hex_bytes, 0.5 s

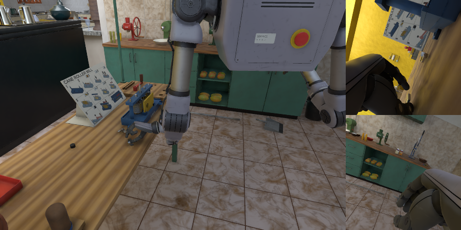R 603 324 1099, -14 92 38, 42 -29 86, 14, tips 15 32 124, 22 61 125, 5 61 125, -11 40 66, -27 38 60. L -216 623 884, -69 66 -30, 71 54 -45, 12, tips 14 -28 124, 22 -66 126, 5 -44 74, -11 -40 66, -27 -37 59. Base. Camera 645, 0 48 88, 100 -1 0

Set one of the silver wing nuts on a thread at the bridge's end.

800800800800800800DB98008008008008008008008008008008008008008008008077FD801800800800F597F77AD8047F184C7FE800800800800800800800800800800800800
